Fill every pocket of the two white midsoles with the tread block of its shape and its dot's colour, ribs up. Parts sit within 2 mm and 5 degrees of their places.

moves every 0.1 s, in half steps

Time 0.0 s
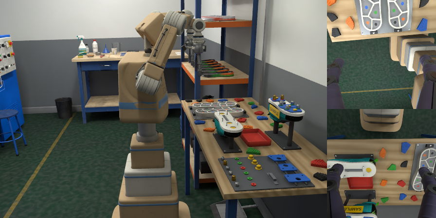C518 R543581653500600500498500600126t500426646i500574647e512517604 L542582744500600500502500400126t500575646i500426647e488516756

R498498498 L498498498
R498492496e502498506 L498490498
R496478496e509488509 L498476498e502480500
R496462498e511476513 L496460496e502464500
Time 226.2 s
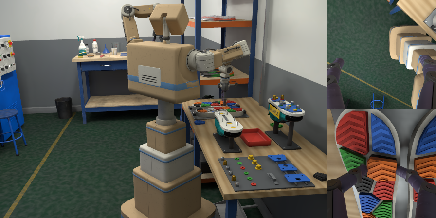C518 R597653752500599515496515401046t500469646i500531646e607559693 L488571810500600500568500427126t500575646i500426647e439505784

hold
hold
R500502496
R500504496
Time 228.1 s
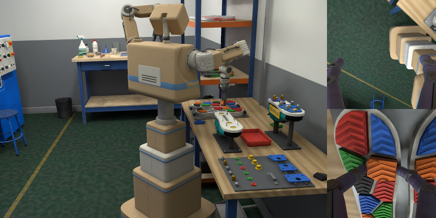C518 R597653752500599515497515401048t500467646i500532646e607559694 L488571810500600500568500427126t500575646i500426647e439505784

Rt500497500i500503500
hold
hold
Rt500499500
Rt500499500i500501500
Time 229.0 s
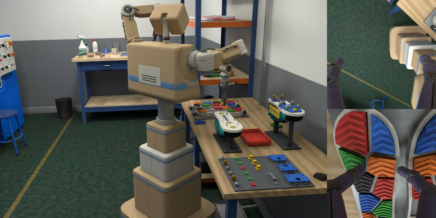C518 R597652752499600507497507400054t500464646i500535646e603558698 L488571810500600500568500427126t500575646i500426647e439505784

R500490500484500499500
hold
R500496496
hold
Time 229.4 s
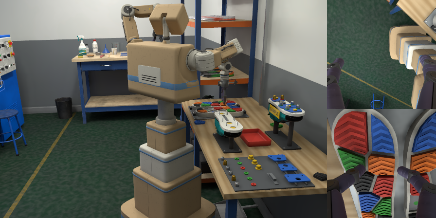C518 R597651752500600500496500400054t500464646i500535646e599558702 L488571811500600500568500427126t500575646i500426647e439505784

hold
Rt500512500i500488500
R500496496
Rt500512500i500488500
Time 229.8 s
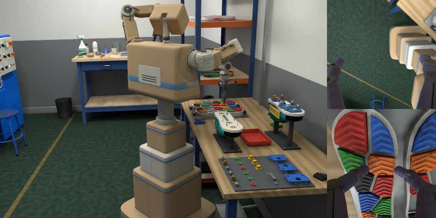C518 R597651752500600500497500400043t500471646i500530646e599558702 L488571810500600500568500427126t500575646i500426647e439505784

R502496496t500503499i500495499
Rt500513496i500480494
R502498498t500504499i500494499
Rt500512496i500483494
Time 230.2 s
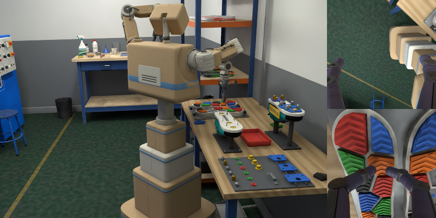C518 R598650752500600500496500400012t500484643i500513643e599558702 L488571810500600500568500427126t500575646i500426647e439505784

R500500496t500495502i500507503
R500500496t500495503
R500502496t500493503
R500508496
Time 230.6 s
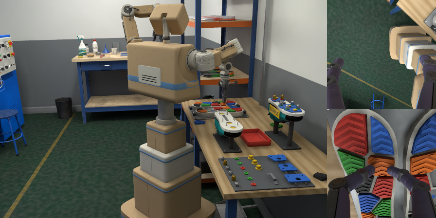C518 R598651752500600500496500400019t500481646i500517646e599558702 L488571810500600500568500427126t500575646i500426647e439505784

R500512496
R496512496
R494512496
R500512496t500499501i500501501
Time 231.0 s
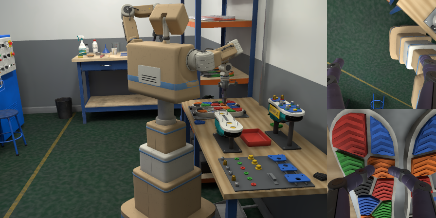C518 R598652752500600501496501400022t500480645i500519646e599559702 L488571810500600500568500427126t500575646i500426647e439505784

R504514496
R502518496t500502499i500495499
R500520496t500506498i500490497
R500522496t500508497i500486496
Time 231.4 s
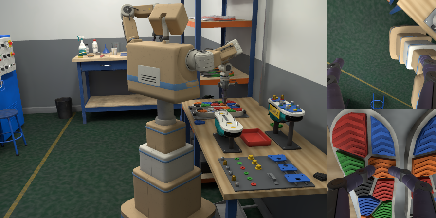C518 R598653752500600501496501400021t500481645i500519645e599560702 L487571810500600500568500427126t500575646i500426647e439505784

Rt500511497i500483495
Rt500508499i500490497
Rt500493505i500513505
R497512484t500485505i500520506
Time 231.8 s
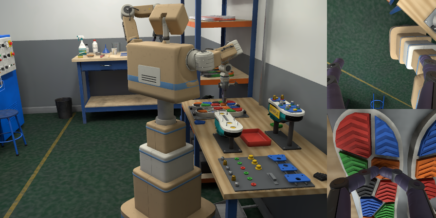C518 R598653754500600502497502400002t500488642i500506642e599560702 L488571811500600500568500427126t500575646i500426647e439505784

R499500484t500471505i500528505
R501488488t500469503i500528503
R515482481t500472502i500526502
R532478468498504500500t500496500i500514500
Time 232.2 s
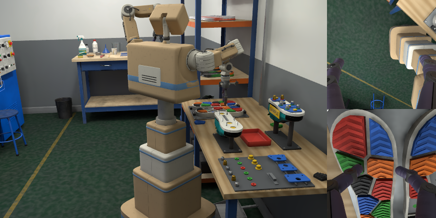C518 R600651751500600500497500400062t500456646i500535647e600558700 L488571811500600500568500427126t500575646i500426647e439505784

R558482443500512500500t500508500i500501500
R579490426500520500500t500510499i500495500
R588496417500528500500
R588498415500534500500t500503500
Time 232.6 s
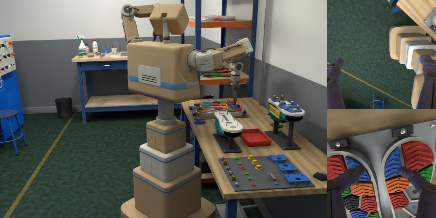C518 R616649737500600501482501402055t500464646i500536647e612556687 L488571810500600500568500427126t500575646i500426647e439505784

R584498413498536500500t500501500i500498500
R581498410498538500500
R575500406500538500500
R574502398500538498500
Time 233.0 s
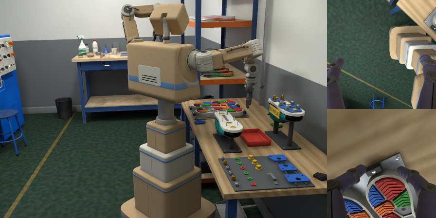C518 R634649718500600500455500411052t500465646i500534647e620556670 L488571810500600500568500427126t500575646i500426647e439505784

R566502395500536498500e520500420
R558504391500538500500e514498421
R550504390500538500500e510506419
R546504388498536500500e506510421
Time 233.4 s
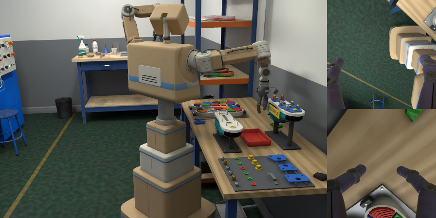C518 R647651694500600501432501427052t500465646i500534647e624557651 L488571810500600500568500427126t500575646i500426647e439505784

R544506388498532500500e501510430
R538510397500526498500
R532514413500516498500
R525516432498508500500e499524466
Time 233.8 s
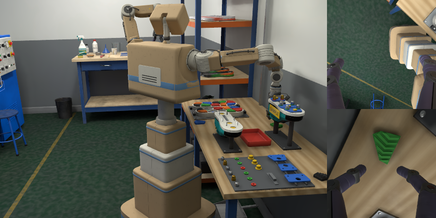C518 R656653672500600501419501442052t500465646i500534647e624559635 L488571810500600500568500427126t500575646i500426647e439505784

R513524463e503524492
R503528486
R498516498500500498500
hold
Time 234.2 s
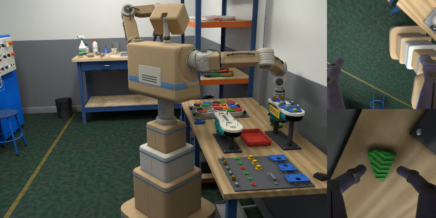C518 R659659667500600500418500443052t500465646i500534647e624563634 L488571810500600500568500427126t500575646i500426647e439505784

hold
hold
R498496500
hold
R498496502
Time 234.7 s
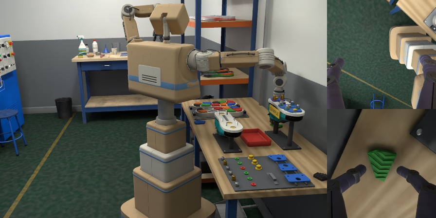C518 R659659667500600500418500443052t500465646i500534647e624563634 L488571810500600500568500427126t500575646i500426647e439505784

R496496502
R496496502
hold
hold
hold
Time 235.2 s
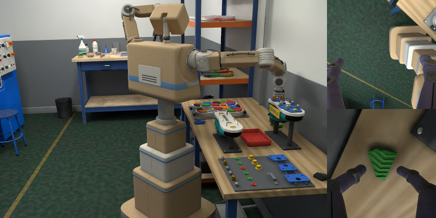C518 R658659668500600500418500443052t500465646i500534647e624563634 L488571810500600500568500427126t500575646i500426647e439505784

R498506498500502500500t500505500i500495500
R498516498
R496518498500502500500t500505500i500495500
R498512498t500505500i500495500
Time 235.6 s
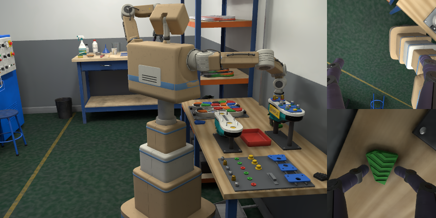C518 R658662667500600500417500444043t500470646i500530647e624565635 L488571810500600500568500427126t500575646i500426647e439505784

R498506498t500505500i500495500
Rt500505500i500495500
Rt500501500i500499500
Rt500503499i500494498
Rt500507498i500489497
Rt500508498i500488497
Rt500509498i500488497
Ri500488497
hold
Ri500487497
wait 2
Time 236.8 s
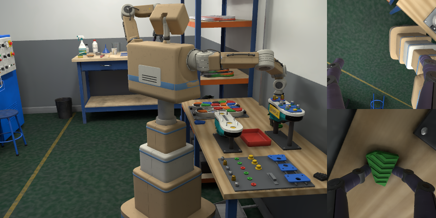C518 R658663667500600500417500444034t500475646i500525646e624566635 L488571810500600500568500427126t500575646i500426647e439505784

R496472502
R493448509500504500500
R477438534500512500500
R459442565500522500500
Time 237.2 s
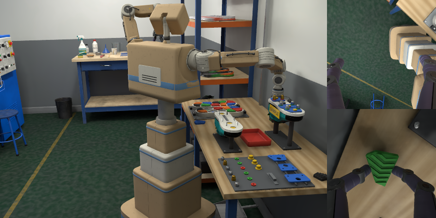C518 R657656669500600500416500446034t500475646i500525647e624562634 L488571810500600500568500427126t500575646i500426647e439505784

R445458590500540502500
R438478603500554502500
R432490607500560502500e504494578
R428494606500564500500e499488586
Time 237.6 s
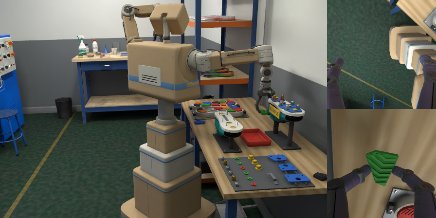C518 R646649689500600500403500475034t500475646i500525647e624560646 L488571810500600500568500427126t500575646i500426647e439505784

R421496600500566500500e494488585
R413498593500568502500e490496583
R406496581502568502500e486494575
R397498572502568502500e480492576
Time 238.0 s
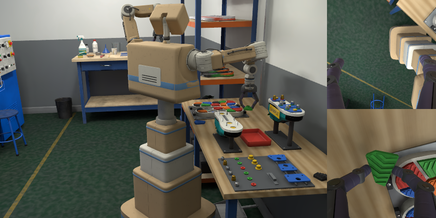C518 R625649712500600500405500530034t500475646i500525647e622557663 L488571810500600500568500427126t500575646i500426647e439505784

R390498559500566502500e477494572
R385496547500566502500e475494566
R378498535502568500500e473500564
R378498525500564500500e467496567
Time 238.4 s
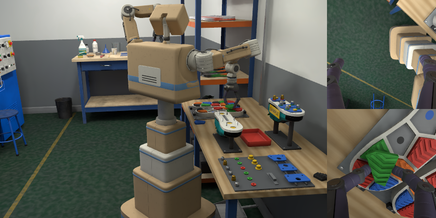C518 R601649723501600500430501571034t500475646i500525647e617556678 L488571810500600500568500427126t500575646i500426647e439505784

R377498521500558502500e463494567
R385500517500546502500
R401502516500530502500
R419506512500518502500e464506549
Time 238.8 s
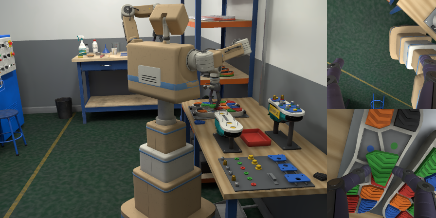C518 R576650728501600499457501590034t500475646i500525647e608557693 L488571810500600500568500427126t500575646i500426647e439505784

R448512506e469496534
R474518502e483504519
R492512499e496506506
R498504498
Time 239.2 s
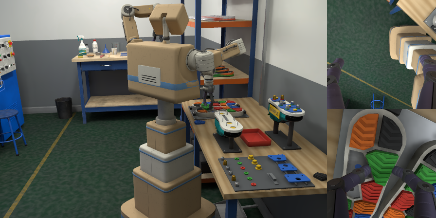C518 R568653729500600499461501592034t500475646i500525647e603557698 L488571810500600500568500427126t500575646i500426647e439505784

hold
hold
hold
hold
R502498496
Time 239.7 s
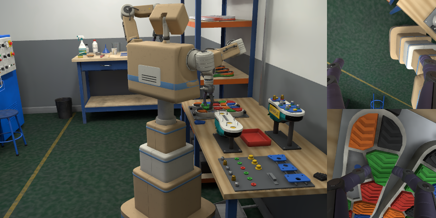C518 R568653729500600500461500592034t500475646i500525647e603557698 L488571810500600500568500427126t500575646i500426647e439505784

R502498494
R502498494
hold
hold
R500500498502502500500
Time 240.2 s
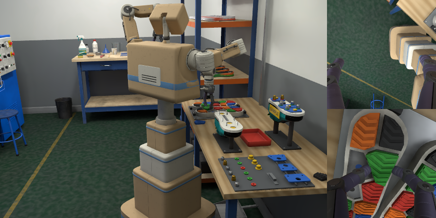C518 R569653729500600500461500592034t500475646i500525647e603557698 L488571810500600500568500427126t500575646i500426647e439505784

R500502500
R500504498
R500506498
hold
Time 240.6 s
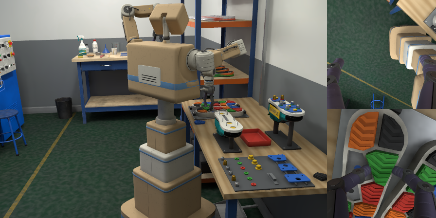C518 R569655729500600500461500592034t500475646i500525646e603558698 L488571810500600500568500427126t500575646i500426647e439505784

hold
Rt500507498i500491498
Rt500502499i500497499
Rt500499500i500501500
Rt500497500i500503500
Ri500503500
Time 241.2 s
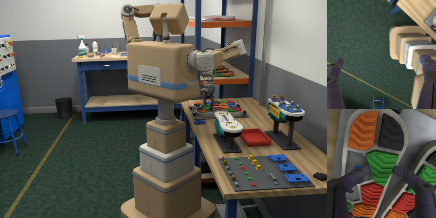C518 R569655729500600500461500592037t500473646i500526646e603558698 L488571810500600500568500427126t500575646i500426647e439505784

hold
hold
hold
R500496496
R500488496
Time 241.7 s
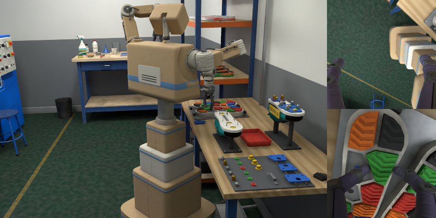C518 R569654729500600500461500592041t500471646i500528646e603558698 L488571810500600500568500427126t500575646i500426647e439505784

R500482498
R500480498
R500484496
R500490496
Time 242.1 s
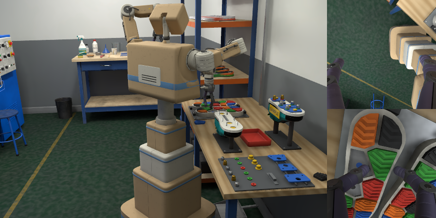C518 R569651729500600500461500592041t500471646i500528646e604556697 L488571810500600500568500427126t500575646i500426647e439505784

hold
hold
R498496498t500506500i500494500
R498494498t500512500i500488500
R498494496t500512500
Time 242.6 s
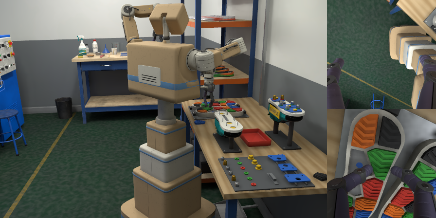C518 R568650729500600500461500592025t500479646i500521647e603555697 L488571810500600500568500427126t500575646i500426647e439505784

R498498496t500504499i500495499
R496500496t500514495i500480492
Rt500504499i500494499
R498500496t500512496i500484494
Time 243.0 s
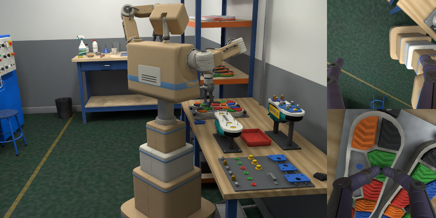C518 R568651729500600500461500592002t500489644i500508643e603556697 L488571810500600500568500427126t500575646i500426647e439505784

R500502496t500499501i500502502
R500508498t500494503i500508504
R500512498t500493503i500509504
R502510498
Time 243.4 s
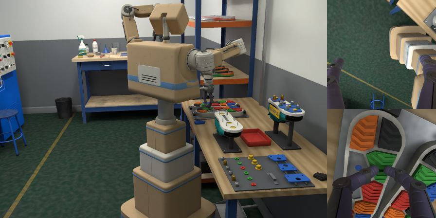C518 R568652729500600500461500592008t500487645i500511645e603557698 L488571810500600500568500427126t500575646i500426647e439505784

R504510498
R500512496t500497502i500504502
R494514494t500496502i500505502
R496518496t500495502i500505502
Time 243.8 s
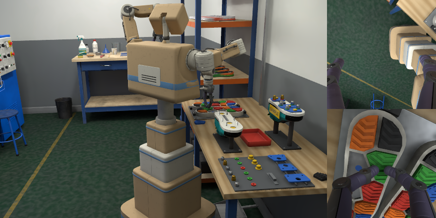C518 R568653729501600500462500592008t500487644i500512645e603557698 L488571810500600500568500427126t500575646i500426647e439505784

R498520496t500494503i500506503
R500522496i500507503
Rt500498502i500501501
Rt500501500i500495499
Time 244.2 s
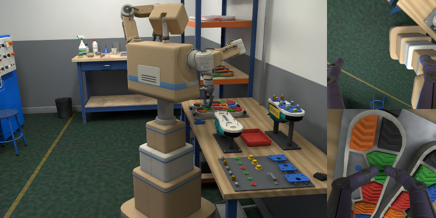C518 R568653729501600500461500592008t500487644i500512645e603557698 L487571810500600500568500427126t500575646i500426647e439505784

Rt500504499i500492497
R500518496i500491497
R498504498t500496502i500502501
R500488500t500482504i500520504
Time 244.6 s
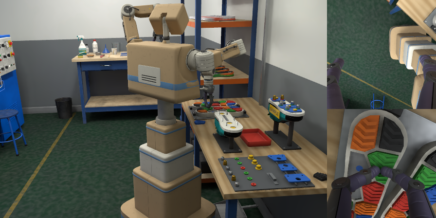C518 R568653728500600500461500592003t500488643i500507643e603558698 L488571810500600500568500427126t500575646i500426647e439505784

R511480489t500474504i500530504
R530478470t500478502i500526502
R556486448e546484440
R581492430e554486418
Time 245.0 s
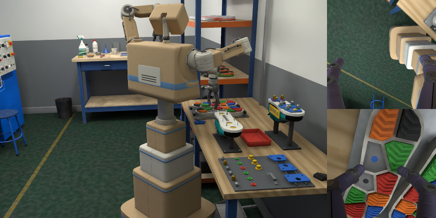C518 R577650721500600501461500592056t500462646i500535647e609555690 L488571810500600500568500427126t500575646i500426647e439505784

R594496421t500499500e560494397
R594500421e552498392
R592502421e542500389
R590500423e530502391
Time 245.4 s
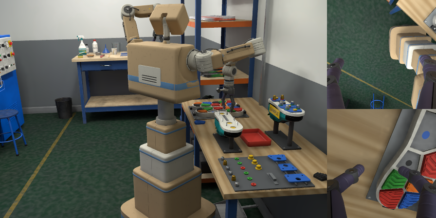C518 R598650704500600501461499592058t500462646i500537646e621554666 L488571810500600500568500427126t500575646i500426647e439505784

R579500430e519500404
R564500443
R549500458
R532498473
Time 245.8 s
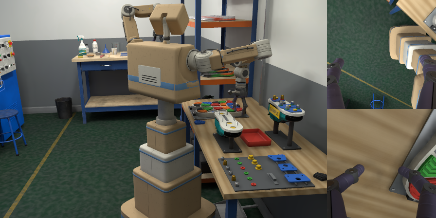C518 R610650694499600501461499592058t500462646i500537646e624554648 L488571810500600500568500427126t500575646i500426647e439505784

R515498487
hold
hold
hold
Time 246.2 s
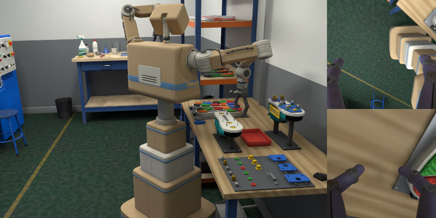C518 R613651692500600500461500592058t500462646i500537646e624554646 L488571810500600500568500427126t500575646i500426647e439505784

hold
hold
R498498500
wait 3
B499498499
B496494498
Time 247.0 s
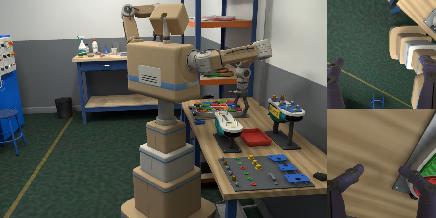C518 R613651692500600500461500592058t500462646i500537646e624554646 L488571810500600500568500427126t500575646i500426647e439505784

B492487495
B488480493
B484474490
R500498496 B479469488
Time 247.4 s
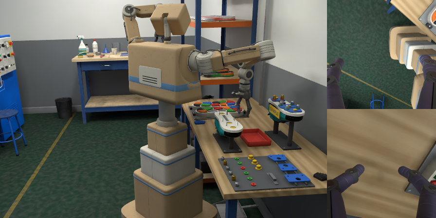C518 R614650680500600500463500593058t500462646i500537646e625554634 L492571801500600500567500426126t500575646i500426647e443505775

B476464486
B473458484
B471455483
B468451482
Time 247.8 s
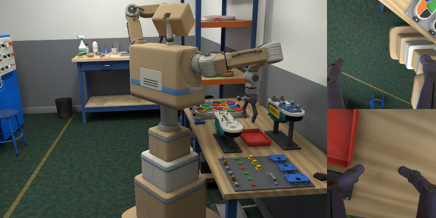C518 R617650654500600500468500595058t500462646i500537646e625554608 L501571781500600500563500423126t500575646i500426647e450505757

B468450481
B468449481
B467449481
B466449480
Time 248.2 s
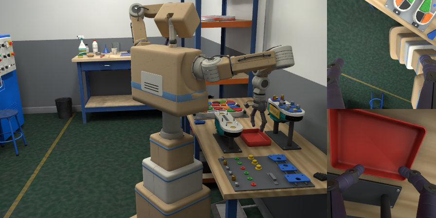C518 R619651621500600500473500596058t500462646i500537646e624554574 L511571754500600500559500419126t500575646i500426647e459505734

B469452481
B470454483
B472457484
B475461485
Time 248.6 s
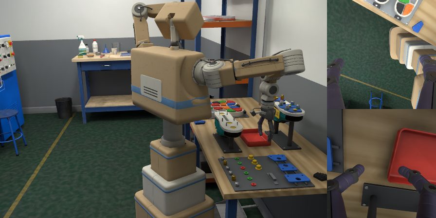C518 R619651594500600501478499598058t500462646i500537646e622554544 L517571732500600500555500416126t500575646i500426647e465505712

B479466487
B482471489
B485477492
B489483494
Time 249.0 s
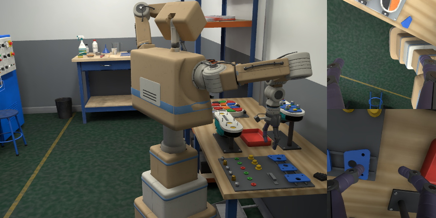C518 R618651572500600501482499598058t500462646i500537646e619554525 L522571713500600500551500414126t500575646i500426647e468505698

B494491496
hold
hold
hold
